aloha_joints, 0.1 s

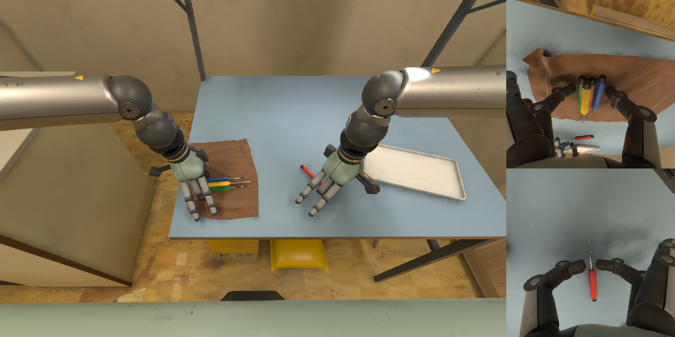R joints 104 46 -117 119 -69 3 33, 442 -219 17, -3 4 -100, -60 80 5, 13, tips 0 -16 129, 23 100 132, 0 14 130, -23 103 129. L joints 96 45 -107 118 -61 0 -11, 463 128 21, 3 -26 -96, 99 12 0, 45, tips 0 32 145, 23 -102 129, 0 -30 147, -23 -98 134. Torso joints 679. Base. Camera 127 -1 575, 57 -1 -82, -1 -100 0
[1.667, 0.782, -1.875, 2.053, -1.067, 0.000, -0.199, 0.35, 0.000, 0.032, 0.145, 0.023, -0.102, 0.129, 0.000, -0.030, 0.147, -0.023, -0.098, 0.134, 1.812, 0.806, -2.045, 2.071, -1.205, 0.049, 0.583, 0.10, 0.000, -0.016, 0.129, 0.023, 0.100, 0.132, 0.000, 0.014, 0.130, -0.023, 0.103, 0.129, 0.679, 0.000, 0.000, 0.000]

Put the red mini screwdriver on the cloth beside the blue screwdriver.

[1.667, 0.782, -1.875, 2.053, -1.067, 0.000, -0.199, 0.36, 0.000, 0.032, 0.145, 0.023, -0.102, 0.129, 0.000, -0.030, 0.147, -0.023, -0.102, 0.129, 1.800, 0.802, -2.047, 2.068, -1.198, 0.037, 0.585, 0.10, 0.000, -0.016, 0.129, 0.023, 0.103, 0.129, 0.000, 0.014, 0.130, -0.023, 0.102, 0.129, 0.679, 0.000, 0.000, 0.000]
